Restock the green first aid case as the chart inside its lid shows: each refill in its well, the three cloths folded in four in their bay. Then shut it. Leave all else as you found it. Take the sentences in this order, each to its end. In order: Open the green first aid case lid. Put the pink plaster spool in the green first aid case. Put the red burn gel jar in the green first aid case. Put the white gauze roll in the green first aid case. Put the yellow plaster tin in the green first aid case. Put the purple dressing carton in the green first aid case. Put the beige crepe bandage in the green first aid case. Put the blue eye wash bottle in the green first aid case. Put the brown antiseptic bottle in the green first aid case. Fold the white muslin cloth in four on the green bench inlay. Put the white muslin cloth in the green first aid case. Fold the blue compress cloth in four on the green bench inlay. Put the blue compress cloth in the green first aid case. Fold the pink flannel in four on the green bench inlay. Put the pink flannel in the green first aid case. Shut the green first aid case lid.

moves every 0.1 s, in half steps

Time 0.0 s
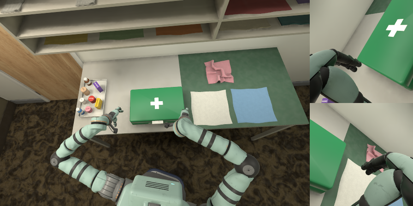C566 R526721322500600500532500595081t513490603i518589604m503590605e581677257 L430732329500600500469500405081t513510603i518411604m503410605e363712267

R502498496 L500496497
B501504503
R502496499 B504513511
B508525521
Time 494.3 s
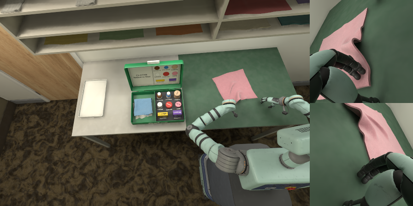C566 R691795368501600499427501568044t512511605i518569605m504566606e757753300 L623795366499600499432499426045t512489604i517431605m503432605e545768314

R523496456m500503500 L523500454
R519498455 L522502452i501501500
R515498456 L518502453
R509498458 L511500454i501502500
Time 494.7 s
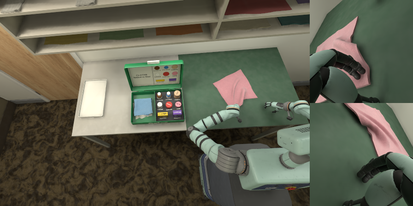C566 R695795359501600499427501568045t512511605i518568605m504568605e762749292 L628795356499600499432499426045t512489604i517430605m503431605e547770312

R505498459 L506500455
R503498461 L503502455i501503500
R503496461e509496474 L502500456
R503498461 L502500456m500502500
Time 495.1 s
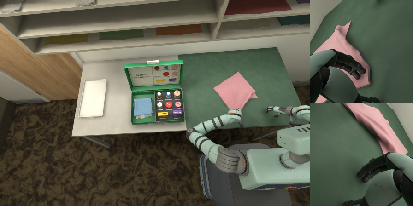C566 R696795350501600499427501568045t512511605i518568605m504569605e766747285 L628795348499600499432499426046t512489604i518431605m504431605e546772309

R501498462 L500502457i501503500
R500498463 L500500460i501504500m500503500
R500496469 L501500467
R499496477 L500502476
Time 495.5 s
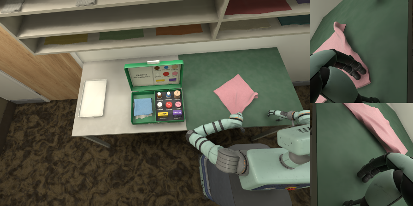C566 R697795343501600499427501568045t512511605i518568605m504569605e768744280 L629795341499600499432499426044t512489604i519432605m503432605e546774306

R501498489 L500500484
R499498496
hold
Li499502499
R499496498 Lm501503499
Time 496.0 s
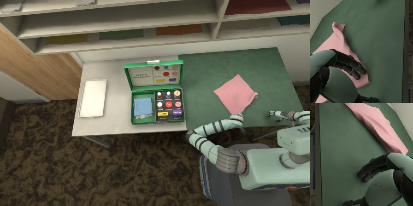C566 R697795342501600499427502568045t512511605i518568605m504568605e768744279 L629795340499600499432499426044t512489604i518433605m503431606e546775306

R499492498 Li499501500
R500486500
R500480500 L497500497
R498476501
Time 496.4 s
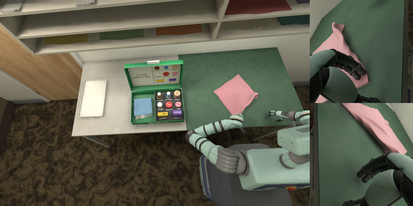C566 R697793342501600499427502568045t512511605i518568605m504568605e768742279 L629795340499600499432498427043t512489604i518433605m504432605e546775306

R497472505 Li500499500
R495470512 Lm501501500
R490470525
R483470536
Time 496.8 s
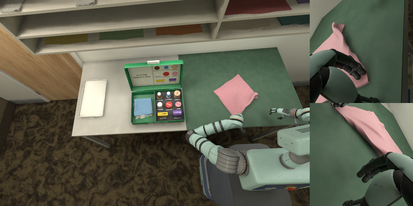C566 R696787346501600499427502568045t512511605i518568605m504568605e768739284 L629795340499600499432498427044t512489604i518433605m504432605e546775306

R478470548
R473468560 Li500499500
R469466571 Lm500501500
R466466577
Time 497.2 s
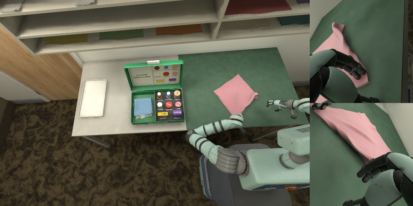C566 R690781359501600498427502568045t512511605i518568605m504568605e763741298 L629795340499600499432498427044t512489604i518433605m504432605e546775306

R469472566e461518565 Li500498501m500501501
R476478549
R488488526 Lm499501501
hold
